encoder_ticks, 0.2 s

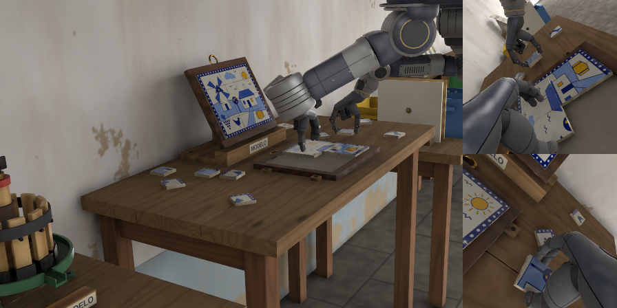R joints 81 56 -105 110 33 -60 35, 446 -261 38, -4 0 -100, 100 7 -4, 49, tips 15 12 124, 24 76 125, 6 76 125, -10 41 57, -22 41 51. L joints 35 64 -95 82 102 -49 -56, 455 -10 55, 0 -17 -99, -1 99 -17, 66, tips 15 -7 124, 24 -88 126, 6 -88 125, -10 -41 66, -21 -39 59. Torso joints 637. Base. Camera -366 1534 522, 56 -78 -27, -82 -57 -5
2975,2682,848,3299,2429,1370,2448,49,15,12,124,24,76,125,6,76,125,-10,41,57,-22,41,51,2441,2773,962,2978,3213,1494,1405,66,15,-7,124,24,-88,126,6,-88,125,-10,-41,66,-21,-39,59,637,0,0,2048

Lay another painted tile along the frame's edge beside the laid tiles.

2873,2745,888,3312,2562,1338,2362,35,17,36,120,23,65,123,6,64,122,-10,42,56,-21,41,52,2456,2823,958,2971,3224,1458,1417,67,15,-6,124,24,-88,125,6,-88,125,-10,-41,66,-22,-39,59,636,0,0,2048
